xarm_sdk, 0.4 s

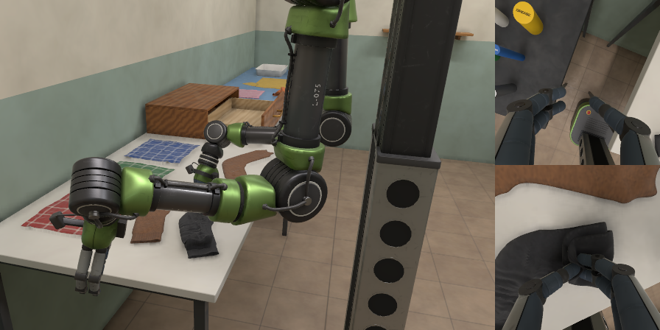R 393 -183 26, -4 -11 -99, -37 -92 12, 0, tips 0 -5 140, 12 8 144, -12 8 144. L 433 373 150, 20 6 -98, 26 -97 0, 34, tips 0 26 145, 12 -25 147, -12 -25 147. Base. Camera 21 938 642, 20 -91 -37, -97 -23 3
right.set_servo_cartesian([393.2, -183.5, 25.9, 173.3, -0.2, -22.0])
right.set_gripper_position(0)
right.move_thumb(0.0, -4.8, 140.5)
right.move_index(11.5, 8.3, 144.1)
right.move_middle(-11.5, 7.8, 143.7)
left.set_servo_cartesian([433.4, 373.2, 150.0, -179.9, -12.2, 15.0])
left.set_gripper_position(228)
left.move_thumb(0.0, 26.0, 145.4)
left.move_index(11.5, -25.1, 146.7)
left.move_middle(-11.5, -24.6, 146.6)
base.move(0.0, 0.0, 0.0)

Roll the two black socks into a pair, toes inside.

right.set_servo_cartesian([390.8, -192.4, 42.0, 163.3, -0.3, -21.9])
right.move_thumb(0.0, 14.3, 129.1)
right.move_index(11.5, -9.3, 135.6)
right.move_middle(-11.5, -10.2, 134.7)
left.set_servo_cartesian([433.3, 373.2, 150.1, -180.0, -12.2, 15.0])
left.set_gripper_position(229)
left.move_thumb(0.0, 25.9, 145.5)
left.move_index(11.5, -24.9, 146.8)
left.move_middle(-11.5, -24.9, 146.7)
base.move(0.0, -0.1, 0.0)
